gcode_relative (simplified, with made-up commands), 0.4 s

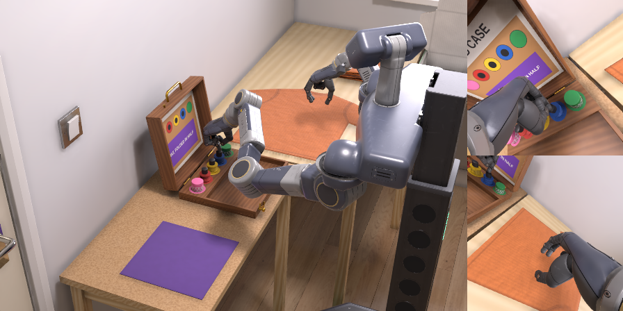R 335 -487 914, 0 0 -100, 100 0 0, 40, tips 15 19 124, 24 74 125, 6 75 125, -10 40 66, -22 39 60. L 578 -157 845, 0 -2 -100, -100 1 0, 0, tips 21 -44 80, 18 -42 122, 6 -43 75, -10 -40 67, -22 -39 60. Base. Camera -210 1527 2030, 33 -77 -55, -92 -40 0

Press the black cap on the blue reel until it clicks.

T1 G91 G1 X1.1 Y-0.2 Z-0.6 A0.0 B0.0 C0.0 S40.4
T2 G91 G1 X-5.6 Y27.8 Z24.9
T2 M100 (index) 2.3 13.2 -1.7
M100 (base) 0.3 0.1 0.1
